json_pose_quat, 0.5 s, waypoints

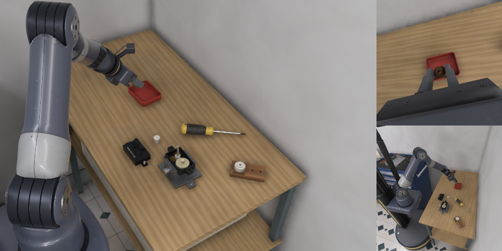R 542 372 76, 65 1 -76, 1 -100 0, 30. Base. Camera -57 -607 997, 46 54 -70, 78 -62 4
{"arm": {"position": [0.542, 0.372, 0.076], "rotation": [0.001, -0.937, -0.006, -0.348], "gripper": 0.030}, "base": [0.000, 0.000, 0.000]}

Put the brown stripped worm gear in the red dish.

{"arm": {"position": [0.569, 0.370, 0.038], "gripper": 0.026}, "base": [0.000, 0.000, -0.001]}
